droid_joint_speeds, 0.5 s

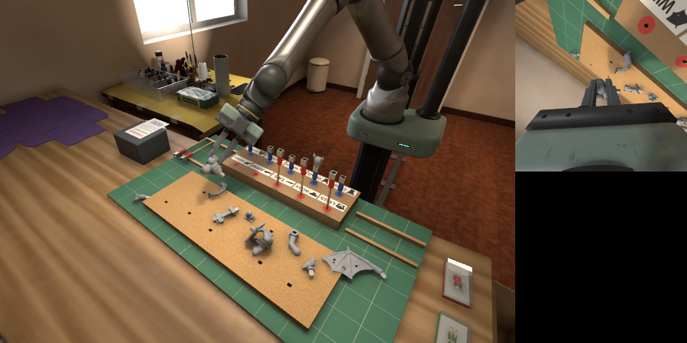R joints 33 38 18 91 -61 10 2, 724 -251 113, 68 -25 -69, -30 76 -58, 16. Torso joints 449. Base. Camera 1122 138 491, -66 -44 -61, -56 83 0

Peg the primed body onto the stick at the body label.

[-0.04, -0.19, -0.18, 0.29, -0.18, -0.63, -0.30, 0.90, 0.000, 0.000, 0.000, 0.000]
